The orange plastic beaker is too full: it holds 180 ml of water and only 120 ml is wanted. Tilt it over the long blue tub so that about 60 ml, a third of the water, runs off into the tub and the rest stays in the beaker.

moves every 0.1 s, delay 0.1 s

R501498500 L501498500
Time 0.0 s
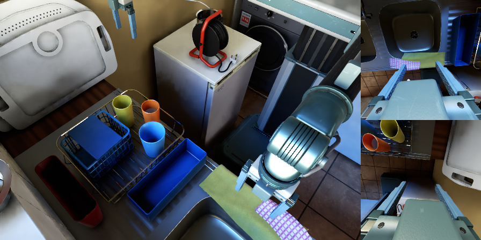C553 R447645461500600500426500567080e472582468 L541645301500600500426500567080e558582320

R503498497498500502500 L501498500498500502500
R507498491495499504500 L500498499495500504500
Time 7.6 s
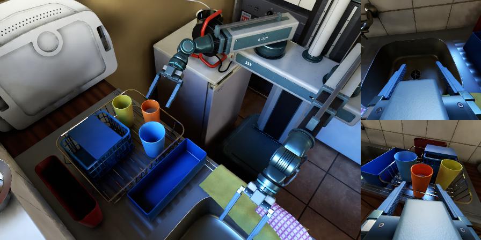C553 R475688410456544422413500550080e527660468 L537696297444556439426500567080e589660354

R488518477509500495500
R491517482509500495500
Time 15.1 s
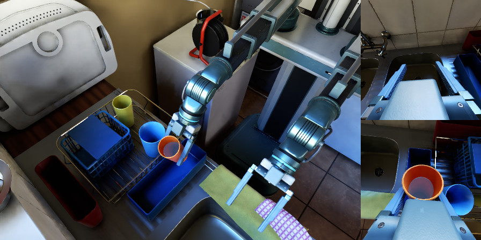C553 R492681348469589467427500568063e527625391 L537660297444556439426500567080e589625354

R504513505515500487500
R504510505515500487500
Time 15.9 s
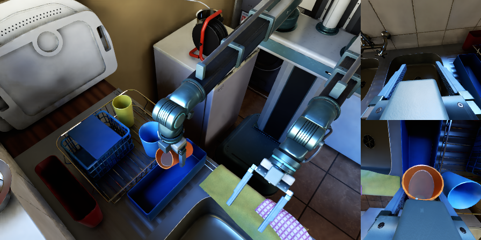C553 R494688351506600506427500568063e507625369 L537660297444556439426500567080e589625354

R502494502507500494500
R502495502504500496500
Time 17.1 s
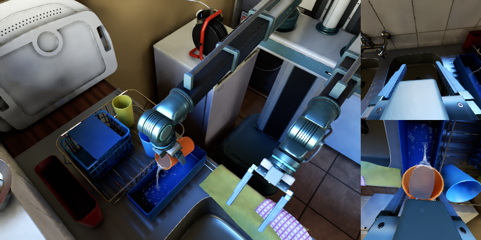C553 R495686352519596521427500568063e499625360 L537660297444556439426500567080e589625354

R501496501
R501496501501500499500
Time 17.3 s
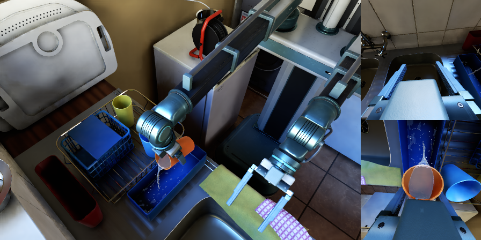C553 R495685352520596522427500568063e498625359 L537660297444556439426500567080e589625354

R501496501501500499500
R501496501501500499500
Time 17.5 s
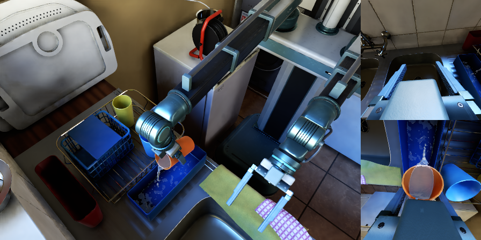C553 R495685352521595523427500568063e498625359 L537660297444556439426500567080e589625354

R501496501501500499500
R501496501501500499500
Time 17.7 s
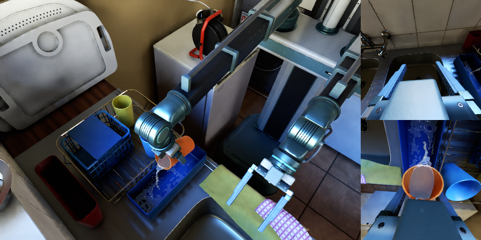C553 R495685352522595523427500568063e497625358 L537660297444556439426500567080e589625354

R501496501501500499500
hold
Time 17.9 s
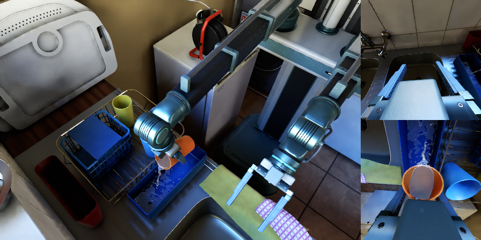C553 R495685352522594524427500568063e497625358 L537660297444556439426500567080e589625354

hold
R500500501497500503500
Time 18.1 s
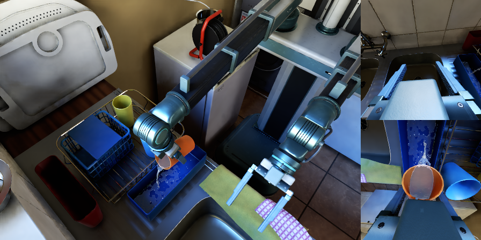C553 R495684352523594525427500568063e497625358 L537660297444556439426500567080e589625354

R499503500493500506500
R499505498490500510500
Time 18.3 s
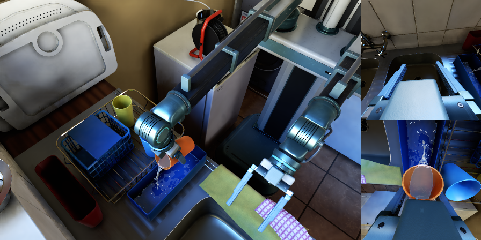C553 R495685352520595522427500568063e497625358 L537660297444556439426500567080e589625354

R498505497488500512500
R497503497486500513500
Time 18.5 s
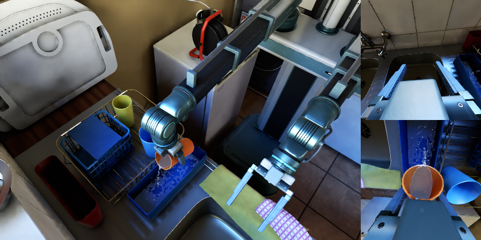C553 R495687352513598514427500568063e501625362 L537660297444556439426500567080e589625354

R497500498486500513500
R498498498486500512500
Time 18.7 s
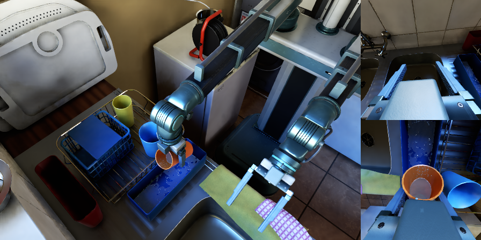C553 R494688351503600504427500568063e506625368 L537660297444556439426500567080e589625354

R498495497486500512500
R497492497486500513500
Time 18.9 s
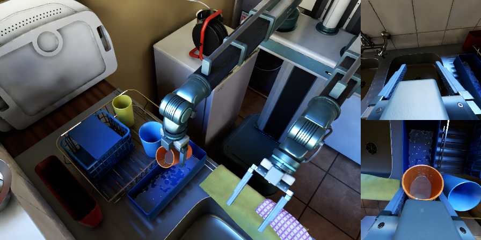C553 R493688350494600494427500568063e511625373 L537660297444556439426500567080e589625354

R497489498487500513500
R498487498487500513500
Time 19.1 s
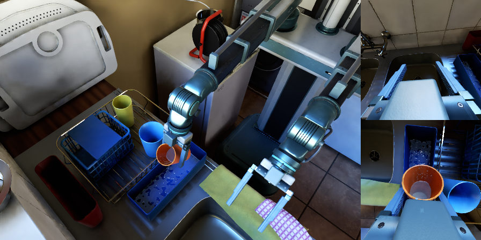C553 R492686349485597484427500568063e516625379 L537660297444556439426500567080e589625354

R498484497487500512500
R498482498486500512500
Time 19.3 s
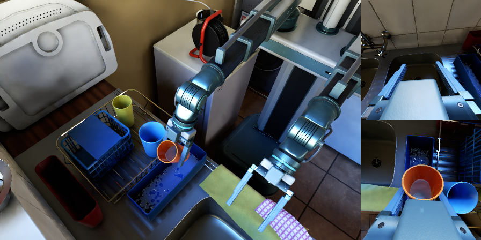C553 R492684349476594474427500568063e521625384 L537660297444556439426500567080e589625354

R498479498486500513500
R498477498487500513500
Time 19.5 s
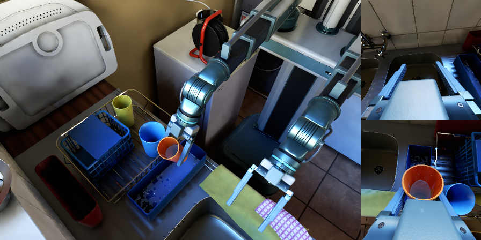C553 R491680348468588465427500568063e525625390 L537660297444556439426500567080e589625354

R498475498487500513500
R498473498486500512500
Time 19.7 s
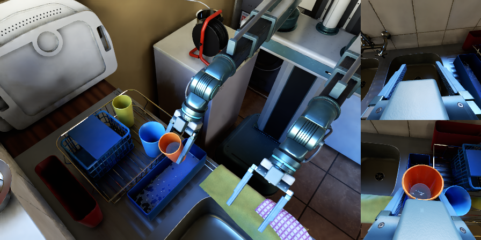C553 R491676347459581457427500568063e530625394 L537660297444556439426500567080e589625354

R499471499487499512500
R499475499489500510500
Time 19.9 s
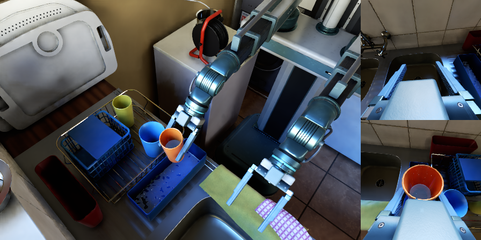C553 R490670347453572449427500568063e534625399 L537660297444556439426500567080e589625354

R500480499492500508500
R500488499
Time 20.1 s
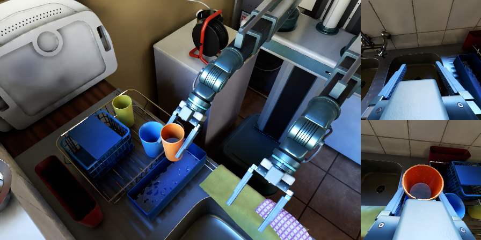C553 R490666347448565444427500568063e536625402 L537660297444556439426500567080e589625354

hold
hold
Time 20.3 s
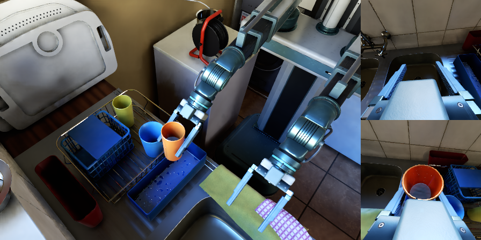C553 R490664346446562443427500568063e538625403 L537660297444556439426500567080e589625354

R501498502500500500500
hold
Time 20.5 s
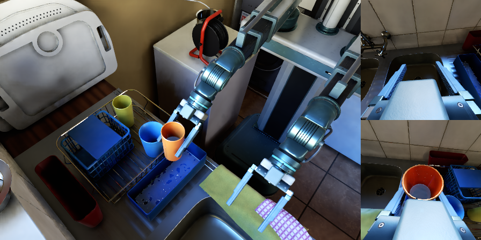C553 R490664346446562443427500568063e538625403 L537660297444556439426500567080e589625354

hold
hold
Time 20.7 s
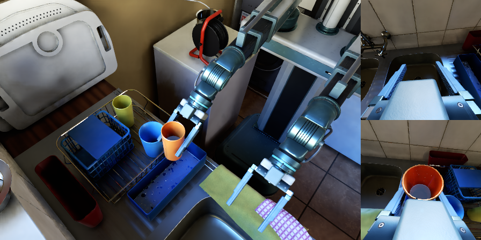C553 R490664346446562442427500568063e538625403 L537660297444556439426500567080e589625354

hold
hold
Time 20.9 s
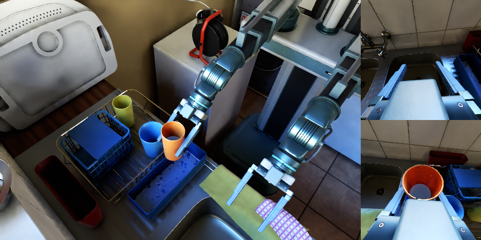C553 R490664346446562442427500568063e538625403 L537660297444556439426500567080e589625354

hold
hold
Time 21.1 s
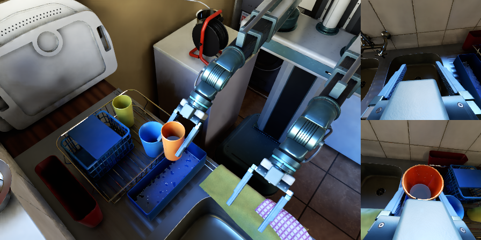C553 R490664346446562442427500568063e538625403 L537660297444556439426500567080e589625354

R498498505
R496498512500499500500
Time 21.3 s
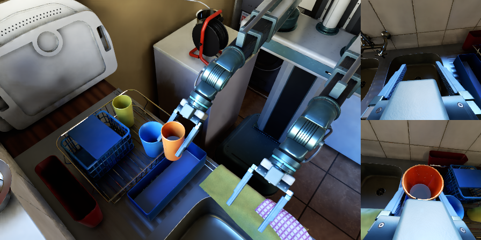C553 R490664347446562442427500568063e538625403 L537660297444556439426500567080e589625354

R492498523500497500500
R487498533500496500500
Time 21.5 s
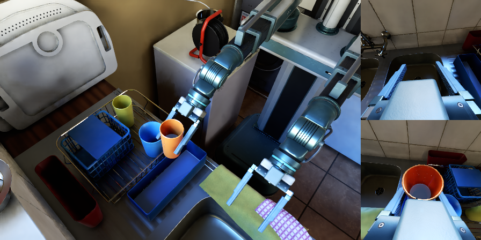C553 R488664349447562442426500567063e537625405 L537660297444556439426500567080e589625354

R483498541500495500500
R481498546500494500500
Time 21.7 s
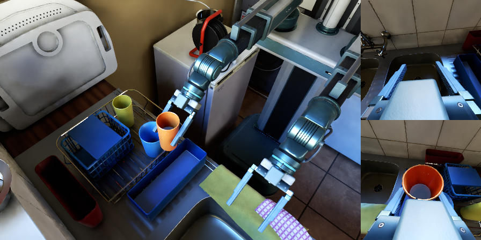C553 R485664357449562440424500565063e534625412 L537660297444556439426500567080e589625354

R481498548500494500500
R481499548500494500500
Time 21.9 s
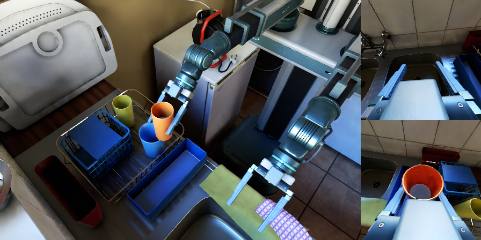C553 R481664367452562438421500561063e530625422 L537660297444556439426500567080e589625354

R481499548501494500500
R481499547500494500500
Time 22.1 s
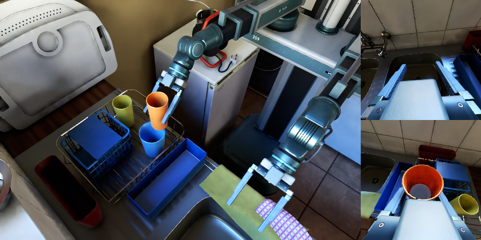C553 R476664377455562435418500557063e526625431 L537660297444556439426500567080e589625354

R483498543500495500500
R485498537500495500500
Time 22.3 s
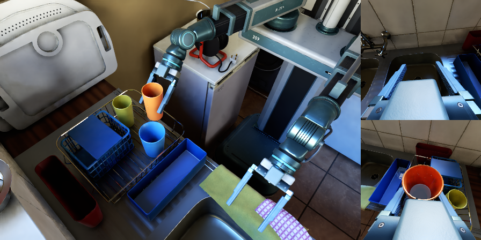C553 R472664387458562433416501554063e521625441 L537660297444556439426500567080e589625354

R489499526
R494499516501498500500
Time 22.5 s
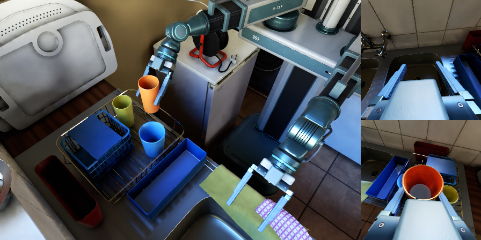C553 R469664394460562432414501551063e517625448 L537660297444556439426500567080e589625354

R498499507
R500498503
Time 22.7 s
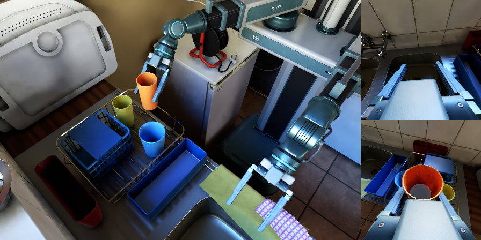C553 R468664397461562432413500550063e515625451 L537660297444556439426500567080e589625354

R501498501
hold
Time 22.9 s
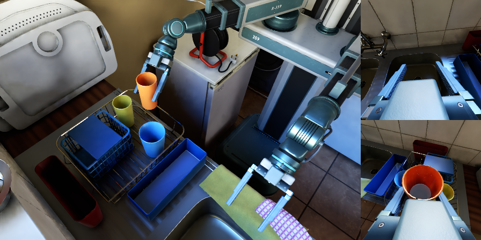C553 R468664397461562432413500550063e515625451 L537660297444556439426500567080e589625354

hold
R501501501e500504500 L501502500e500504500
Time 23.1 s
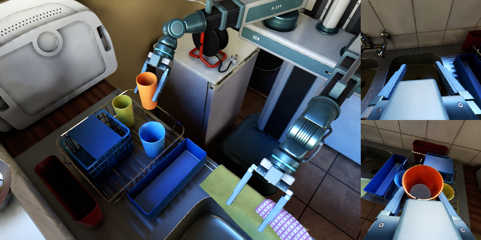C553 R468664397461562432413500550063e515625451 L537660297444556439426500567080e589625354

R501508501e500510500 L501508501e500510500
R501515501e500517500 L501516501e500517500
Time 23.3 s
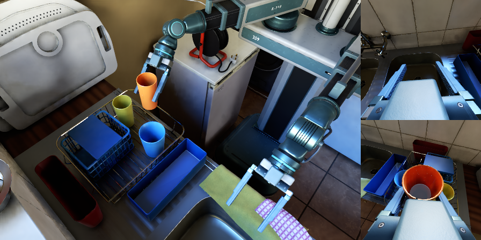C553 R468665397461562432413500550063e515625451 L537661297444556439426500567080e589625354

R501521500e499521499 L501522501e500521499
R501526500e499523498 L501526500e499523498
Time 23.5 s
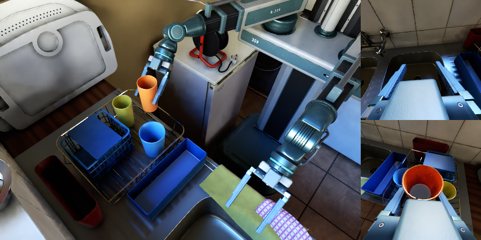C553 R468669397461562432413500550063e515629451 L537665297444556439426500567080e589629354

R501527501e498523498 L501527500e499523498
R501524501e499522500 L501525501e500522499
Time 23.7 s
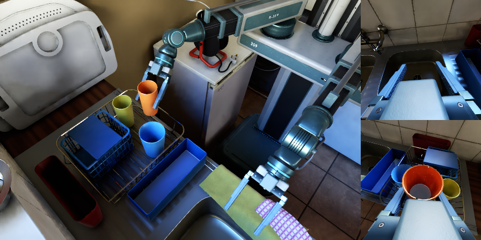C553 R468675397461563433413500550063e515634451 L537671297445557439426500567080e589634354

R501523501e500522500 L502524501e500522500
R501524501e500522500 L502524501e500522499
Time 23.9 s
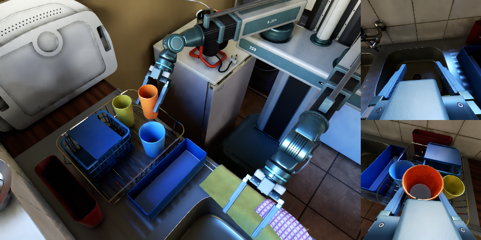C553 R468680397462563433413500550063e514639451 L537676297445557439426500567080e589639354

R501524501e500522499 L501524501e500522499
R501523501e500522500 L501524501e499522499
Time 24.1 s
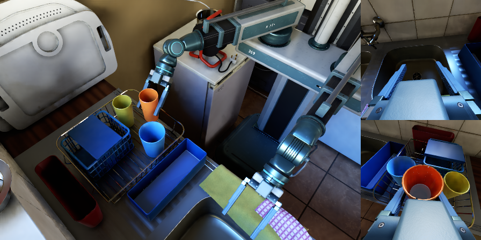C553 R468685397462563433413500550063e514644451 L537681297445557439426500567080e589644354

R501523501e500522500 L501523501e499522499
R501523500e500522500 L501523500e500522499
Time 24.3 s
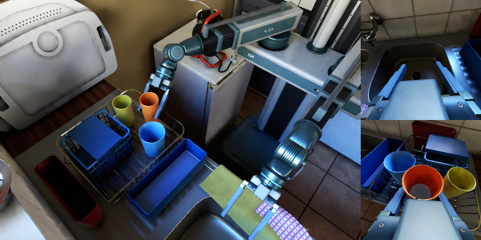C553 R468690397462563433413500550063e514649451 L537686297445557439426500567080e589649354

R501522500e500522500 L501522500e500522499
R501517501e502522502 L501518500e501522501
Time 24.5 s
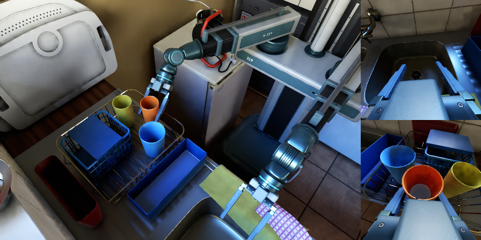C553 R468695397462563433413500550063e514654451 L537691297445557439426500567080e589654354

R501510501e502515502 L501511501e501515501
Re501506501 Le500506501
